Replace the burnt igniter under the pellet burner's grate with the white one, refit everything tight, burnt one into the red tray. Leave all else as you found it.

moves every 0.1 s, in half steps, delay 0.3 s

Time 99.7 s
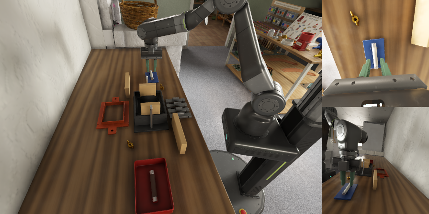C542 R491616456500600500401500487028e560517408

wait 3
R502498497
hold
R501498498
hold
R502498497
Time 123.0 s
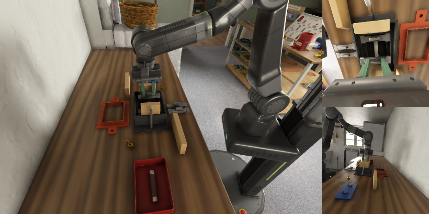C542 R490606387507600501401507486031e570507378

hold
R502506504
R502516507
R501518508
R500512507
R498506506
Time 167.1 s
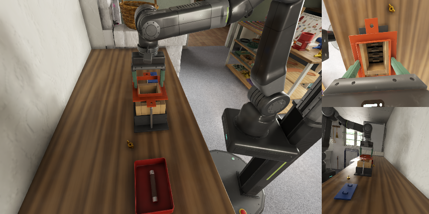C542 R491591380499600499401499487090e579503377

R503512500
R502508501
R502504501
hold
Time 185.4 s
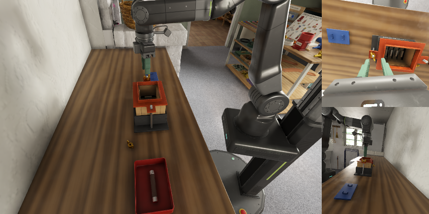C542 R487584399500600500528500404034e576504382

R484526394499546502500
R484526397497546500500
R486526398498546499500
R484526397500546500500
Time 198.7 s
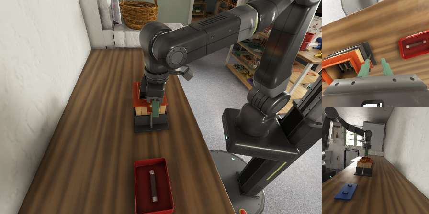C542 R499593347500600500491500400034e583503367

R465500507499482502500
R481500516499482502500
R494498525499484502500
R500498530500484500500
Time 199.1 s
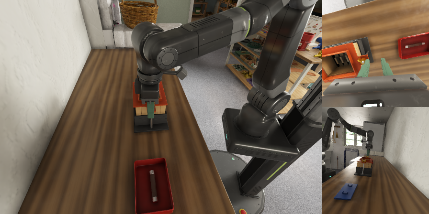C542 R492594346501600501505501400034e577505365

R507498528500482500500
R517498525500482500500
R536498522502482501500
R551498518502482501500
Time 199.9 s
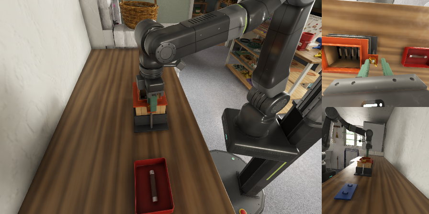C542 R498594355500600500531500405034e584502370

R511500475500484497500
R499500477498482499500
R479500477499482502500
R465500477500482500500
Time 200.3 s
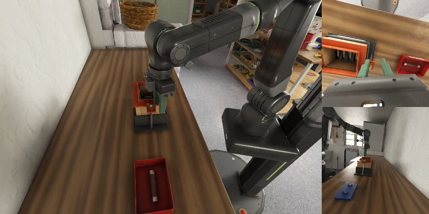C542 R502594351500600501544501410034e587501369

R466500485500482500500
R477500501500482500500
R483496517499482502500
R485498527499482502500
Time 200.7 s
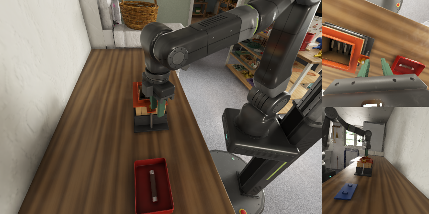C542 R497594346500600500556500417034e581504366

R494498528500484500500
R503498530500484500500
R520498534
R536498536
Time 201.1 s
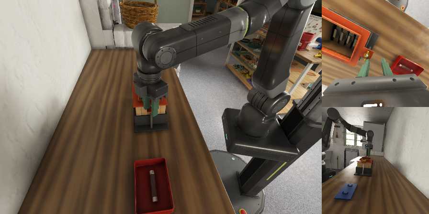C542 R494594349500600500566500425033e579504367

R540498527
R529500511
R492502497
R466504492
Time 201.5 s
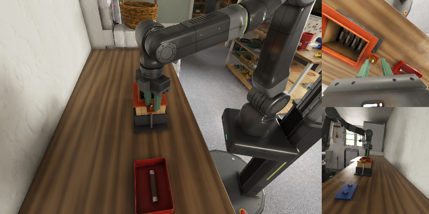C542 R498594356500600500571500429034e584502371

R469508495
R490510500
R503508502
R504504501
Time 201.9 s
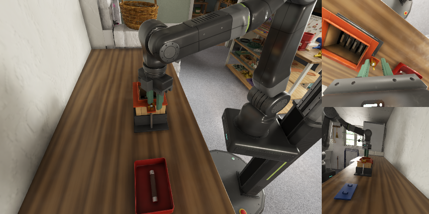C542 R495595356501600500570500429034e580504369

R502502501
R502500501
R502498501500498500466
hold
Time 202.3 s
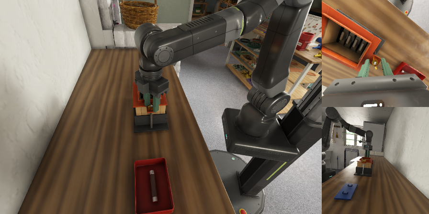C542 R495597355501600500570500429034e580504369

hold
hold
hold
hold
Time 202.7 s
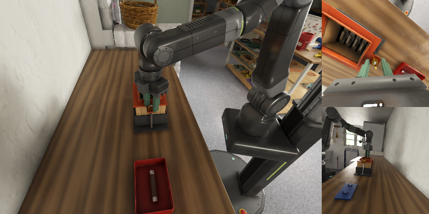C542 R495597355501600500571500430026e580504369

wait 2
R506500499500536500500
R506500499500570500500
R506500499500580500500
R506500499500582500500
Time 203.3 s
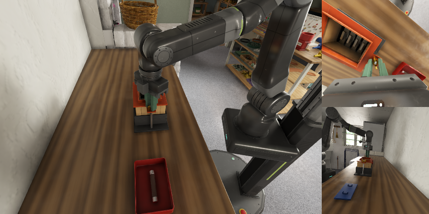C542 R494597356500600500568500427017e580504369

R506500499500582500500
R506500499500582500500
R506500499500582500500
R506500499500582500500
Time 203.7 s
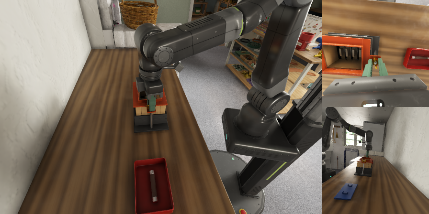C542 R494597356500600500515500401017e580504369

R506500499500582500500
R506498499498582499500
R506498499498582499500
R506498499498582499500
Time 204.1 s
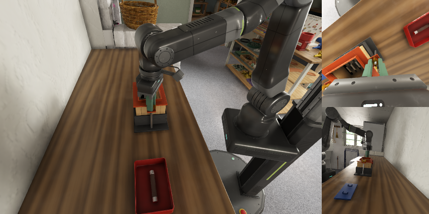C542 R494597356499600501455500411017e580504369

R504498501500582500500
R503498502501580498500
R503498502501568498500
R503498502500554500500
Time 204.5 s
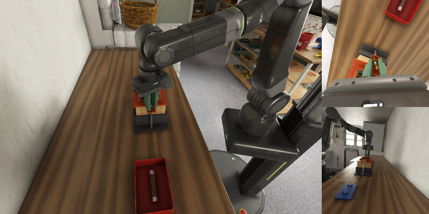C542 R495597355500600500411500454016e580504369

R505498504500544500500
R505498504500538500500
R506498502500524500500
hold
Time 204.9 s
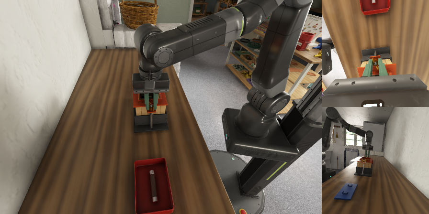C542 R494597355500600501400500498016e580504369

hold
R505498504501502498526
hold
hold
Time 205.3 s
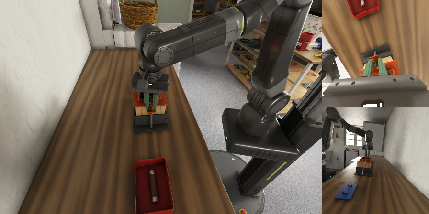C542 R494597355500600501401500511016e580504369

hold
hold
hold
hold
hold
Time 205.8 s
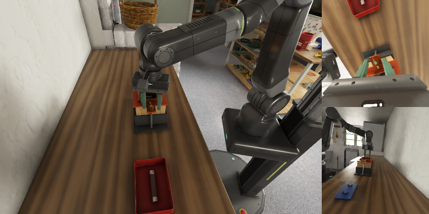C542 R495597356501600501401500512042e580504369

R501482508499492502492
R500464520499476502500
R498462546500446500500
R493472570500420500500
R491482580498408499500
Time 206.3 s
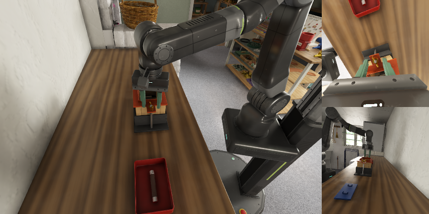C542 R494593357500600501400500503042e581503370

R492488581500402500500
R492490581500402500500
R492488581500402500500
R491488583502400501500
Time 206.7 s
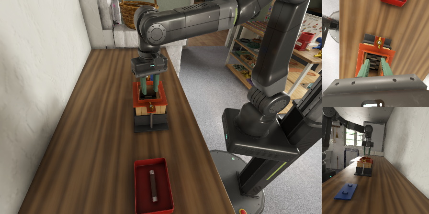C542 R492589374500600500420500440034e581503375

R492490581502402501500
R492492578500404500500
R493498574500410500500
R496506556502432501500
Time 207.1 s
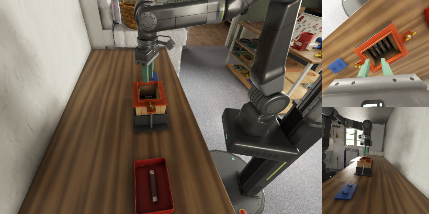C542 R490586392500600500482500402034e579503381

R498514536502456501500
R501518516500476500500
R502516504
R502508501
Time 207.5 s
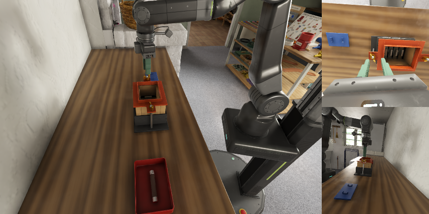C542 R488588405500600500534500406034e575505385

R503500500502500501500
hold
R501498498
hold
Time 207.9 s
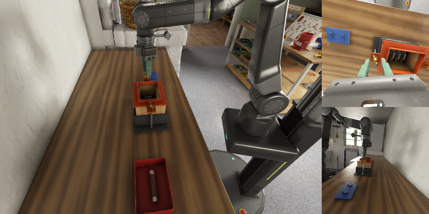C542 R488590405500600500537500407034e575505385

hold
hold
hold
hold
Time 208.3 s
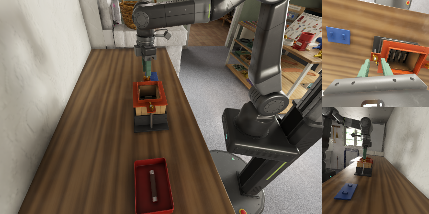C542 R488590405500600500537500407034e574505385

R501502498500488500500
R501508498500474500500
R503514500500466500500
R502520501500466500500
R502524501500478500500
R503522500500492500466
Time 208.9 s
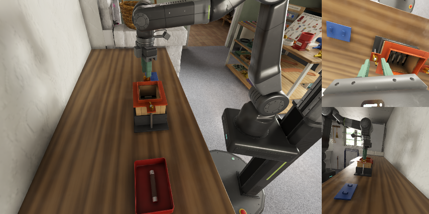C542 R488592405500600500552500415034e574505385

R503512500
R503502500
hold
hold
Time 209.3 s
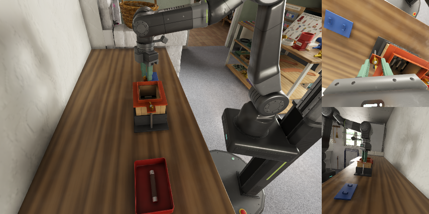C542 R487597405500600500560500420034e572506385

hold
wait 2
R503498500500534500500
R503498500500568500500
R503498500500580500500
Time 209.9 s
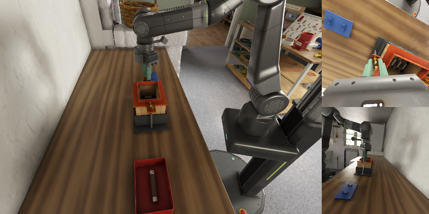C542 R487597405500600500560500420017e572506385

R503498500500582500500
R504498498500582500500
R504498498500580500500
R504498498500580500500
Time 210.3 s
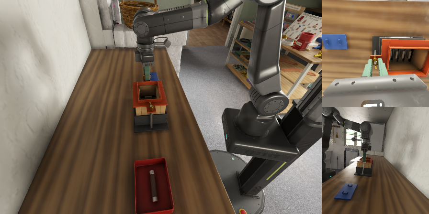C542 R487597405500600500508500400017e572506385

R504498498500582500500
R504498498500582500500
R504498498500580500500
R502498497500580500500
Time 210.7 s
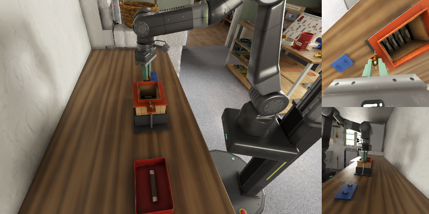C542 R487597405500600500449500414017e573506385

R502498497500582500500
R501498498500582500500
R501498498500578500500
R501498498500566500500
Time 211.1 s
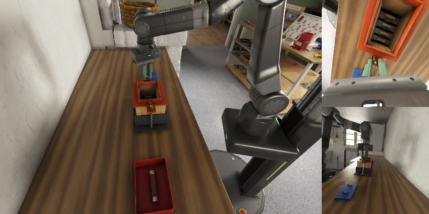C542 R488597405500600501409500460016e573506385

R503498500500552500500
R502498501500544500500
R502498501500538500500
R503498500500524500500
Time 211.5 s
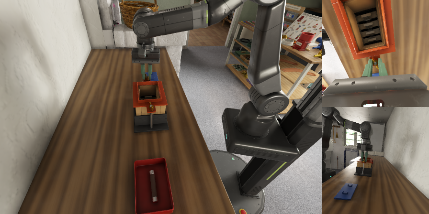C542 R488597405501600501400501508016e572506385

hold
hold
hold
hold
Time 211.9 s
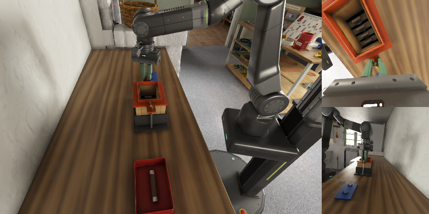C542 R488597405501600501403501525016e572506385

R503498500500502500526
hold
hold
hold
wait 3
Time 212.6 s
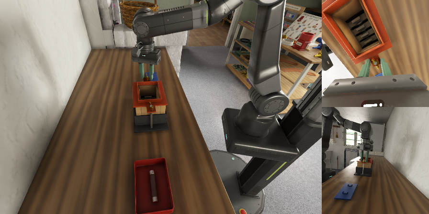C542 R488597405501600500403501526042e572506385

hold
R502474501
R504448501500500500540
R522430497500500500540
R540426492500500500540
R560428489499500502540
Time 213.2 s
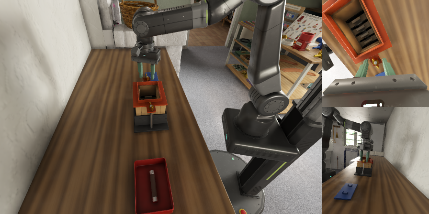C542 R488593405501600501403501526042e574505385

R571440488500500500540
R561466488500500500526
R540492492
R520502497
